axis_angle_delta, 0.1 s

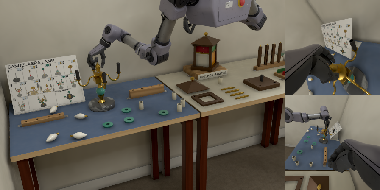R 395 -256 376, -21 25 -94, 66 75 5, 0, tips 15 41 124, 21 51 125, 5 49 125, -12 41 60, -27 39 55. L 591 303 256, 1 -1 -100, -70 -71 1, 34, tips 15 -22 125, 23 -71 126, 5 -71 126, -11 -40 65, -27 -38 60. Base. Camera -943 1234 831, 71 -58 -40, -65 -76 -5

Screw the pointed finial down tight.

right position: 0.0 0.0 0.0; rotation: 0.98 0.09 -0.17 0.1; thumb: 0.0 0.3 -0.1; index: 0.0 -0.2 -0.1; middle: 0.0 0.0 -0.1; ring: 0.0 0.0 0.0; little: 0.0 0.0 0.0
left position: 0.1 0.0 0.0; rotation: 0.02 0.02 1.00 27.9; gripper: 3.4; thumb: 0.0 -0.1 -0.1; index: 0.0 0.1 0.0; middle: 0.0 0.0 0.0; ring: 0.0 0.0 0.1; little: 0.0 0.0 0.0
base: 0.0 0.0 0.0
